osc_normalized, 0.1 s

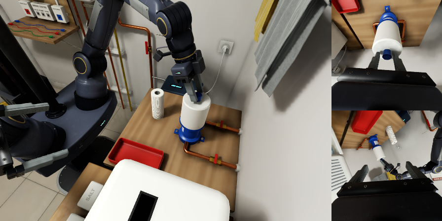R 333 -166 311, 33 84 -43, -82 48 32, 110. L 564 157 246, 43 -4 -90, 9 100 0, 39. Camera 641 -250 615, -27 60 -75, 90 43 2

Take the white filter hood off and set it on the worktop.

[0.000, 0.000, 0.000, 0.000, 0.000, 0.000, -1.00, 0.003, 0.005, -0.005, 0.000, 0.000, 0.000, 0.29]
